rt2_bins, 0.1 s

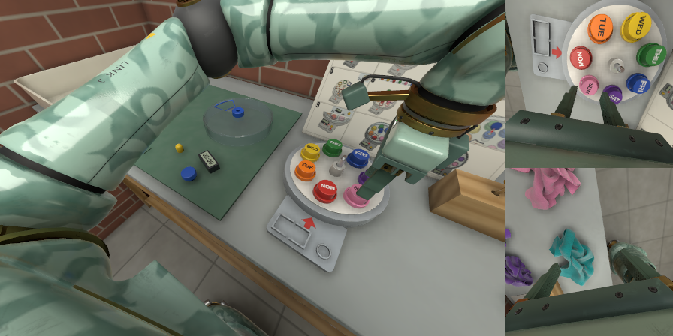R 360 -524 218, 0 0 -100, -100 -1 0, 110. L 485 -42 96, 0 0 -100, 99 -11 0, 43. Base. Head 32 50. Camera 238 40 330, 54 34 -77, 53 -85 0

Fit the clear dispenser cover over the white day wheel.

0 128 128 128 128 128 128 0 128 127 129 128 128 128 156 128 128 128 128 128
